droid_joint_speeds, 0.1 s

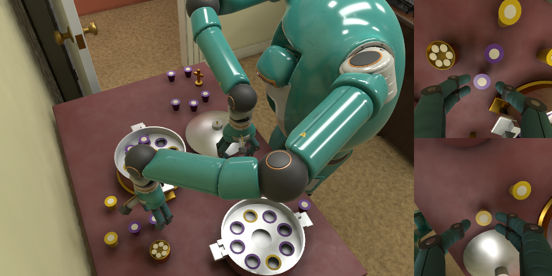R joints 103 6 -92 93 90 -70 111, 275 150 864, 0 0 -100, 100 -6 0, 43, tips 0 -31 145, 12 29 147, -12 29 147. L joints 77 58 -79 77 -90 74 -20, 533 294 855, 1 0 -100, 57 -82 0, 43, tips 0 31 145, 12 -29 146, -12 -30 146. Torso joints 486. Base. Camera 469 762 1680, -11 -65 -75, -99 17 0

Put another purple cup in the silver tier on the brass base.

[0.00, 0.00, 0.00, 0.00, 0.00, 0.00, 0.01, 0.66, 0.000, 0.000, 0.000, 0.000, 0.000, 0.000, 0.000, 0.000, 0.000, -0.08, -0.04, -0.02, -0.04, -0.05, -0.09, -0.01, 0.70, 0.000, -0.041, 0.000, 0.000, 0.036, 0.004, 0.000, 0.045, 0.004, 0.000, 0.000, 0.000, 0.00]
